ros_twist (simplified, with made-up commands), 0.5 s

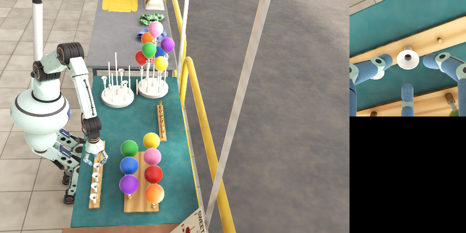R 173 -485 95, 1 0 -100, 87 49 1, 48, tips 0 -32 147, 28 16 146, -28 16 146. Base. Camera 143 -1703 1435, 26 72 -65, 96 -27 8

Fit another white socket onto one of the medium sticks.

twist: {linear: {x: 0.004, y: -0.002, z: -0.095}, angular: {x: -0.01, y: 0.01, z: 0.00}}
gripper: {position: 0.039}
thumb: {thumb_x: 0.000, thumb_y: 0.012, thumb_z: -0.002}
index: {index_x: -0.008, index_y: -0.004, index_z: 0.000}
middle: {middle_x: 0.008, middle_y: -0.004, middle_z: 0.000}
cmd_vel: {linear: {x: 0.000, y: 0.000}, angular: {z: 0.000}}
